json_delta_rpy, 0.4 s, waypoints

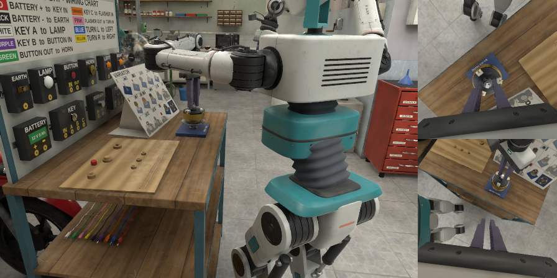R 422 -26 1089, 7 29 -96, 97 -23 0, 14. L 531 198 947, 0 0 -100, -49 87 0, 29. Base. Camera -633 664 1264, 85 -40 -36, -42 -91 1

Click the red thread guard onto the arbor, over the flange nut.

{"right": {"position": {"x": -0.2, "y": -0.1, "z": -0.1}, "rotation": {"roll": 0.8, "pitch": -0.1, "yaw": -0.3}}, "left": {"position": {"x": -3.7, "y": 7.8, "z": 19.0}, "rotation": {"roll": 0.0, "pitch": 0.0, "yaw": -0.2}, "grip": 0.25}}
